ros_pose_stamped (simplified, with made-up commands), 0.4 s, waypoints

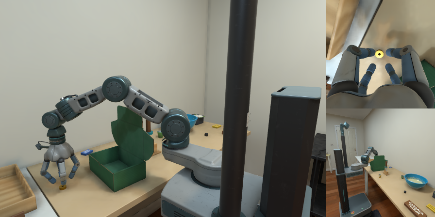R 613 310 51, 0 -1 -100, -30 -95 1, 47, tips 0 -33 157, 33 0 158, 0 33 158, -33 0 157. Base. Camera -199 627 504, 61 -76 -20, -78 -63 0
pose: {position: {x: 0.6129, y: 0.3102, z: 0.0505}, orientation: {x: 0.988, y: -0.154, z: -0.001, w: 0.005}}
gripper: {position: 0.0468}
thumb: {thumb_x: 0.0000, thumb_y: -0.0328, thumb_z: 0.1572}
index: {index_x: 0.0327, index_y: 0.0000, index_z: 0.1575}
middle: {middle_x: 0.0000, middle_y: 0.0330, middle_z: 0.1577}
ring: {ring_x: -0.0328, ring_y: 0.0000, ring_z: 0.1574}
base: {forward: 0.0000, left: 0.0000, turn_left: 0.000}

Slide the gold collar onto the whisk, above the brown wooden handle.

pose: {position: {x: 0.6107, y: 0.3114, z: 0.0333}, orientation: {x: 0.989, y: -0.149, z: 0.000, w: 0.002}}
gripper: {position: 0.0465}
thumb: {thumb_x: 0.0000, thumb_y: -0.0331, thumb_z: 0.1576}
index: {index_x: 0.0330, index_y: 0.0000, index_z: 0.1576}
middle: {middle_x: 0.0000, middle_y: 0.0327, middle_z: 0.1579}
ring: {ring_x: -0.0326, ring_y: 0.0000, ring_z: 0.1577}
base: {forward: 0.0001, left: 0.0000, turn_left: 0.000}
